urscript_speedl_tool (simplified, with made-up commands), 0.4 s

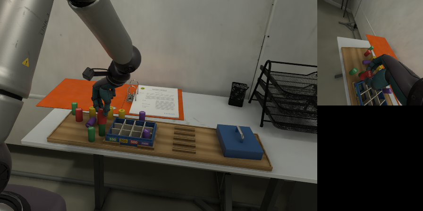R -152 408 767, 0 100 0, -63 0 78, 20, tips 15 29 124, 24 65 125, 6 64 126, -10 41 57, -21 40 52. Base. Camera 538, 4 44 90, 100 -8 0

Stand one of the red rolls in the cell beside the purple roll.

speedl(in_tool([-0.141, -0.122, 0.004, -0.03, -0.01, 0.00]), a=5)
rq_move(243)
set_thumb([0.000, 0.000, 0.000])
set_index([0.000, 0.000, 0.000])
set_middle([0.000, 0.000, 0.000])
set_ring([0.001, 0.006, -0.004])
set_little([-0.001, 0.002, -0.002])
set_base([0.000, 0.000, 0.000])
